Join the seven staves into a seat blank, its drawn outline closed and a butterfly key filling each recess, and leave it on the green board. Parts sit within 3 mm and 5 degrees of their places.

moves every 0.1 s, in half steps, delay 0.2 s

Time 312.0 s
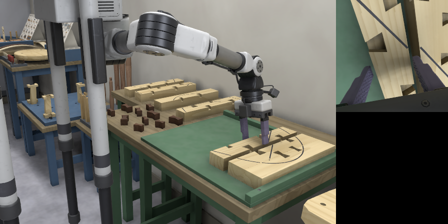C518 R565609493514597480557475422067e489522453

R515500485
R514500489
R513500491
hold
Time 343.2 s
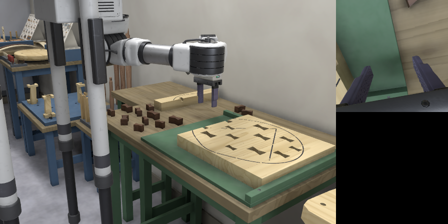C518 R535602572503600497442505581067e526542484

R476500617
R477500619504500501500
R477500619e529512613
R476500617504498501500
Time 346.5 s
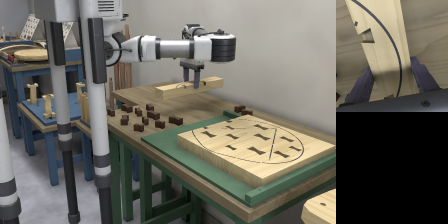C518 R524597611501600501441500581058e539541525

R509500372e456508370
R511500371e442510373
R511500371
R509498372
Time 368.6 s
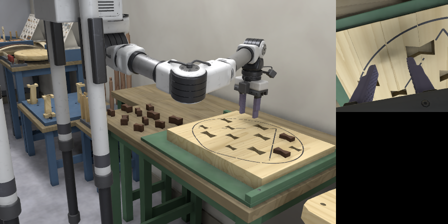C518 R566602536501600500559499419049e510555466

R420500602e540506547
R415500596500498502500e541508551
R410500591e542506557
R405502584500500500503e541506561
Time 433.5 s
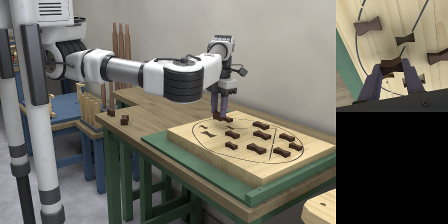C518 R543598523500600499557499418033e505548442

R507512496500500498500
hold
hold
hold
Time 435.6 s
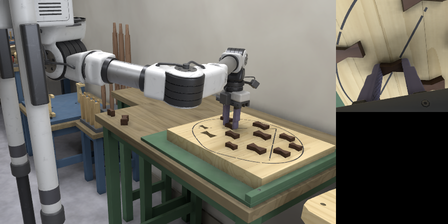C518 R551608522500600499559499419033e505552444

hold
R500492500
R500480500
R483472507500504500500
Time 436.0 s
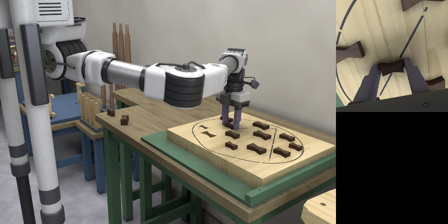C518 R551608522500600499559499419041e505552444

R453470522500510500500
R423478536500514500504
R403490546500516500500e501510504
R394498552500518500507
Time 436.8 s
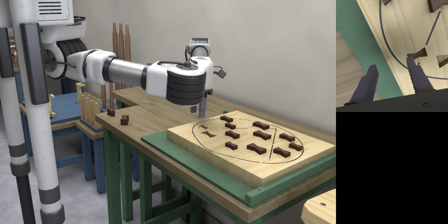C518 R521602536501600500542499409051e506551446

R390500552498520502500
R392500552498520502505e522512571
R392500552500520500500e520512582
R392500552500520500503e518510590
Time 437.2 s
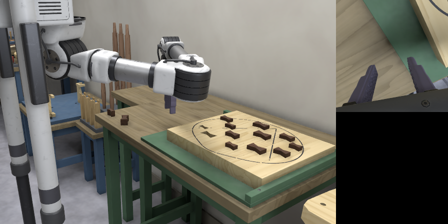C518 R496602547500600500528500404056e510552457

R390500552500520500500
R392502552500518502500
R398504551500518502500
R414514542500516502503
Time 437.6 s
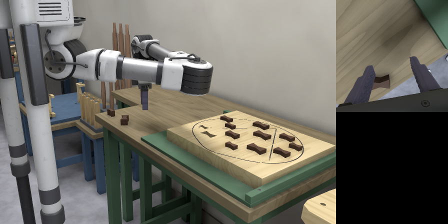C518 R472602559501600500513500401059e514554477

R440530528500512500500
R467536517
R485532509
R496520503
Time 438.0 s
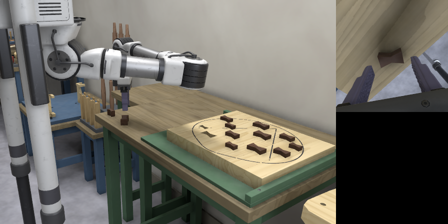C518 R456606567501600500503500400062e513555497

R500508500
R500502500500502500500
hold
hold
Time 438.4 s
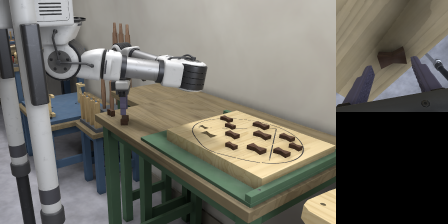C518 R455610567501600500503500400062e513558499

R502516500500498500500
R502534498
R500536498e497522495
R500528500502500500460e497520495
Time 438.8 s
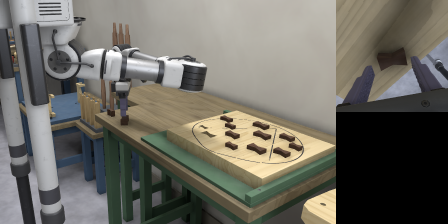C518 R455613567501600500503500400062e512558498

R500516500502500500460
R500504500500500500460
hold
hold
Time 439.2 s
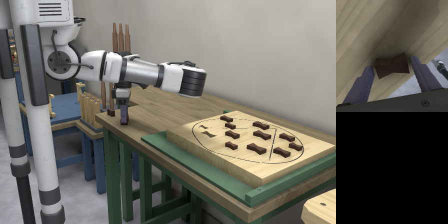C518 R455618567501600501503501400062e512562497

R500500500500500500460
R500494500500500500490
R500468500500500500490
R504438497500498500490
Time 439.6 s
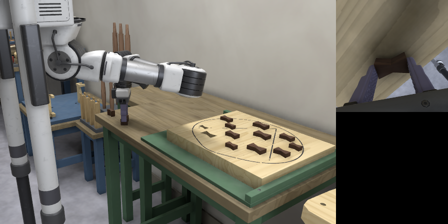C518 R455618567501600500503500400049e512562497

R519418484500494500500
R540416466500490500500
R564446444500486500500e510440408
R583480426498482500500e503456373
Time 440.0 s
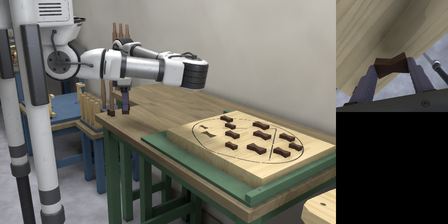C518 R458603565501600501506501400049e513556496

R592496418498478500500
R592500420500478500500
R592502420500478500500
R592500420500478500500
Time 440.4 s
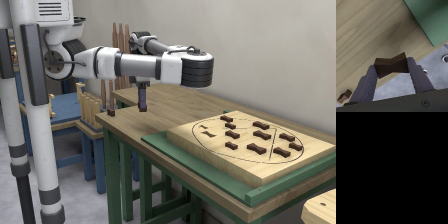C518 R476598549500600500520500402049e514548471

R594500420498478500500
R594500420498478498500
R592500420500476498500
R593500422500476498500e453508428
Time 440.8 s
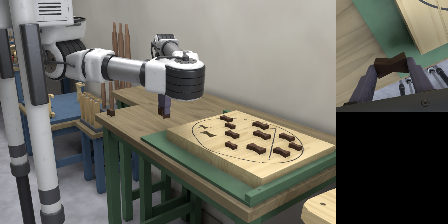C518 R499599529500600500538500407049e503547440

R591500425500478500500e458508441
R586500428500480500500
R571500439500484498500
R556502452500488498500
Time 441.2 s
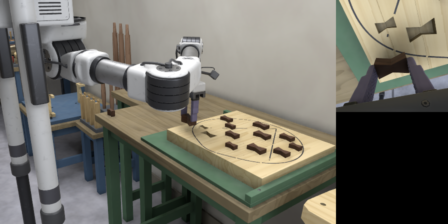C518 R519599513500600500553500415049e494548426

R535510471500492498500
R518514486
R505512497498498500500
hold
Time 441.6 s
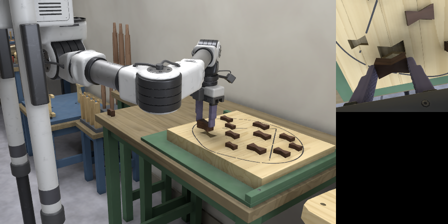C518 R528600505501600500558499419049e491548423

hold
hold
R507504505502500498500
R514512509
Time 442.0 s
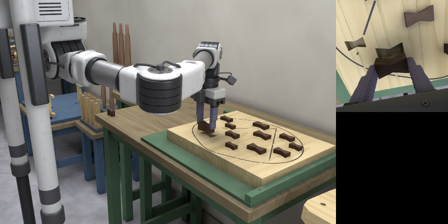C518 R528601505500600499559499419049e492548423

R514514509
R507512507
R502514502
R500516500500502500500
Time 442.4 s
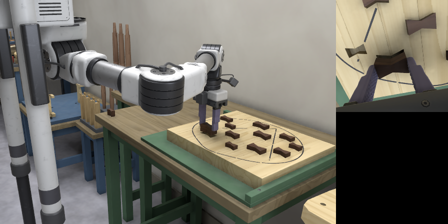C518 R530603507501600499559499419049e493549425

R500518500
R502520500
hold
R500504500
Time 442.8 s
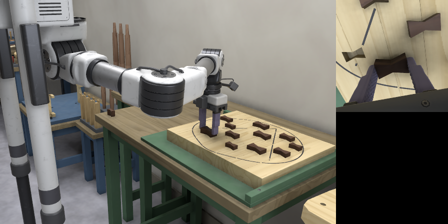C518 R530607507501600499558499419049e493551425

hold
hold
R500500500500500500510
R500500500500500500508
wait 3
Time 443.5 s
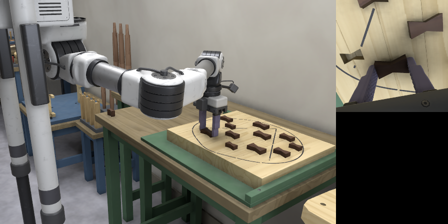C518 R531608507501600499558499419049e493552425

hold
R500494500
R500480500
R484472513
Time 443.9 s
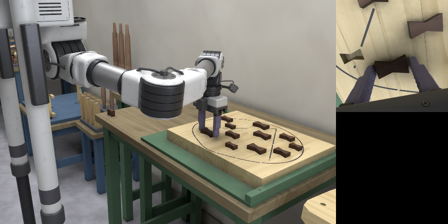C518 R531608507501600499558499419057e493552425

R458472537
R434480560500498502497e524500528
R419492573e533504542
R410498581e540504555
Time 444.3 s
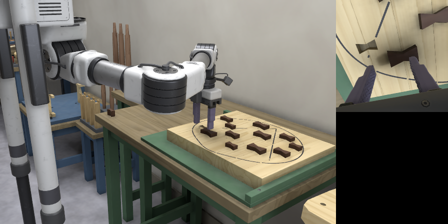C518 R524602512501600500558499419057e494549426

R406500582e542506565
R406500582
R409502583
R409502583500498500497
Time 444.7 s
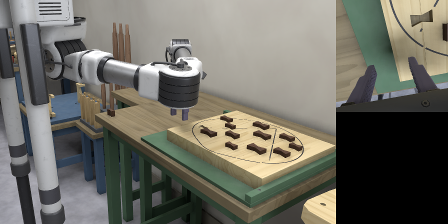C518 R505602530501600500559499419054e502550438

R409500583
R408500582e533508616
R408500582
R409500583
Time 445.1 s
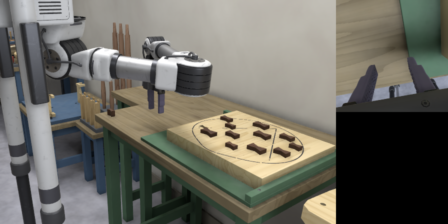C518 R481602551501600500559499419051e513550467

R409500583
R409500583500498502497
R409500583e481506632
R410500583e472504628
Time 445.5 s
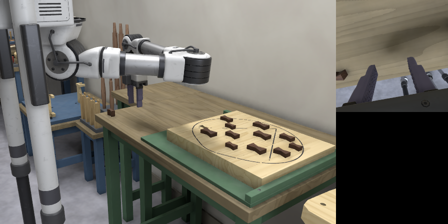C518 R463602567501600500559499420051e515550489

R414502580502500500496e465502619
R426512568
R446528547
R469538529
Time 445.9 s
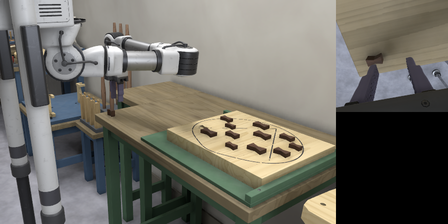C518 R444603584501600500560500420047e508550518

R486534513
R496520503
R500508500
hold
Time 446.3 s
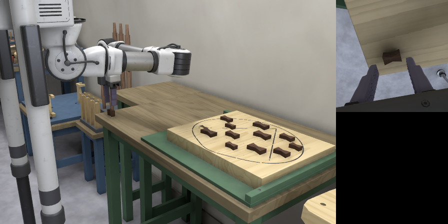C518 R438610590501600500560500420047e503553528

hold
hold
R502518500500498500500
R502534498500496500500
R500536498
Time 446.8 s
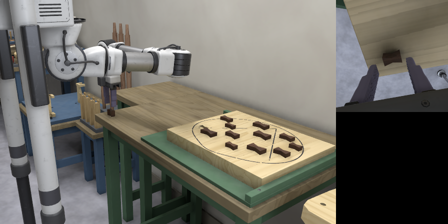C518 R438610590501600501560500420047e503554527

R500528500500498500460
R500516500500500500460
R500504500500500500460
hold
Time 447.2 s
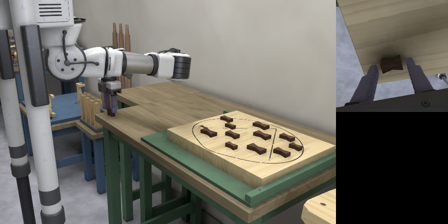C518 R438618589501600500562500421047e503557527

R500500500500500500465
hold
R500494500
R500466500
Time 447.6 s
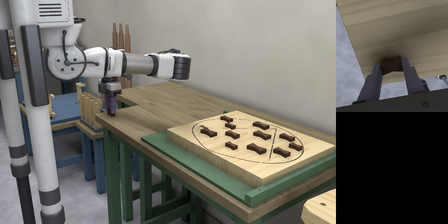C518 R438618589501600501562500421033e503557527

R504436497
R519418484
R542416465e527466452
R571446445e537484417
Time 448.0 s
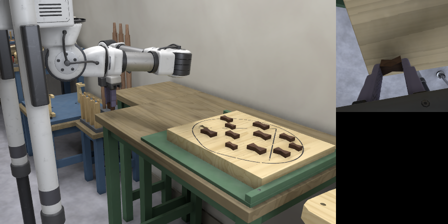C518 R439608589501600501562500421033e503553527

R590482431498502500500
R597498424
R597500424
R597500424
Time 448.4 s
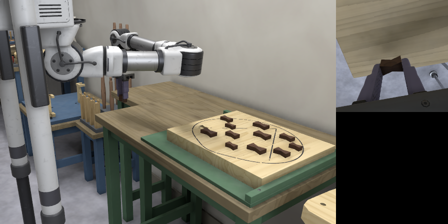C518 R455599576500600501561500421033e511549510

R597500424
R597500424500502500500e493506373
R597500424e484506379
R597500424500502498500e477502393
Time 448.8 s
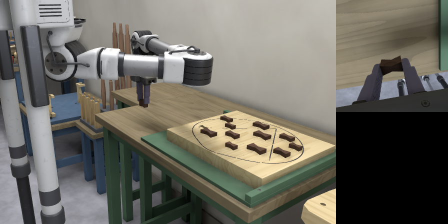C518 R477598559500600500561500421033e515549481

R597502424e471504398
R597500424
R597500424498502500500
R596500428
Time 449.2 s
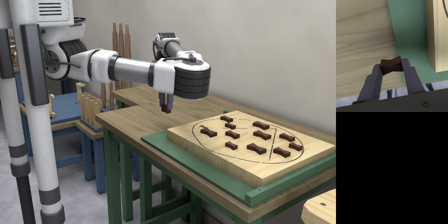C518 R498599543501600500560500420033e510550456

R590500431
R576500440
R558502454500502498500
R537508472
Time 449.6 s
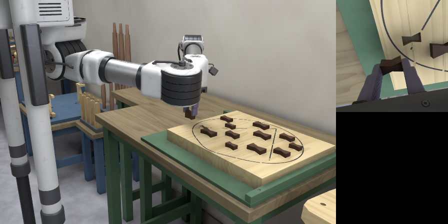C518 R519599527500600499559500419033e503550440

R518514488
R505512497
hold
hold
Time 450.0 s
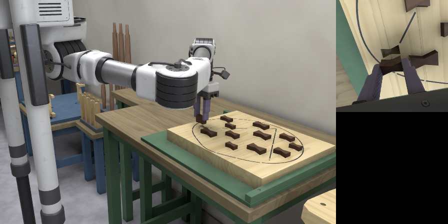C518 R526601522501600499559499419033e501550436

hold
R507506505
R514514509
R512516510
R507514507
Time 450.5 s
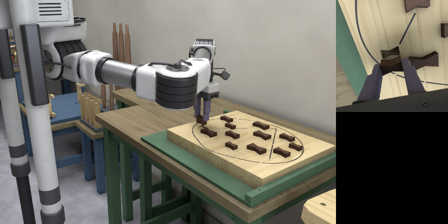C518 R526601522501600499559499419033e501550436

R503514504502498500500
R500514500
R500518500
R500520500
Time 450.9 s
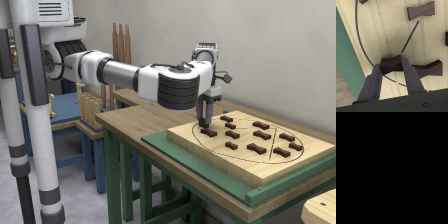C518 R528605523501600499559499419033e502552437

R500514500
hold
hold
R500502500500500500510
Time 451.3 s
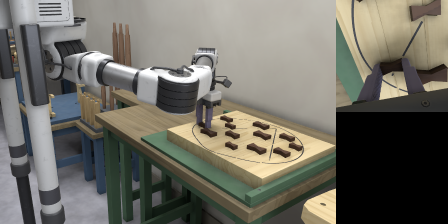C518 R528608523501600500559499419033e501553437

R500502500500500500508
hold
hold
R500492500e500504502
R500478500
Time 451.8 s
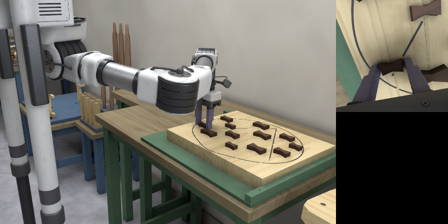C518 R528609523501600500559499419041e501553437

R496462491500500500507
R490444471
R481442445500500502526
R469456416500500502500
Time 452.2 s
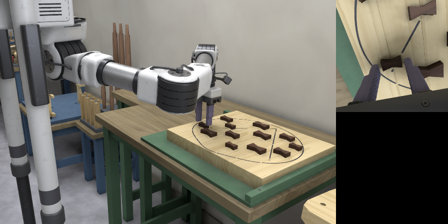C518 R528604523501600500559499419041e501552437

R463468397500500500537e425466411
R462474391e413458411
R462474393498500502526
R464474399
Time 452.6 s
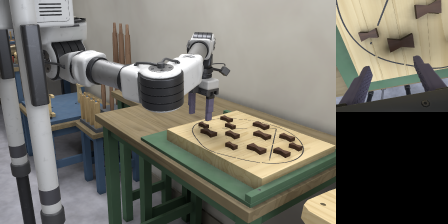C518 R522594506501600500559500419077e490546422

R468480413500500500511
R477484433
R486490460
hold
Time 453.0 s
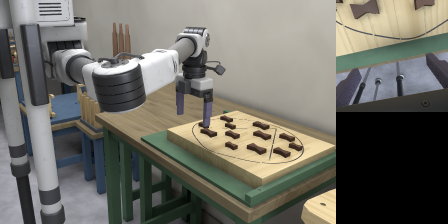C518 R515588484501600500559500419110e470542406

R500500498
hold
hold
hold
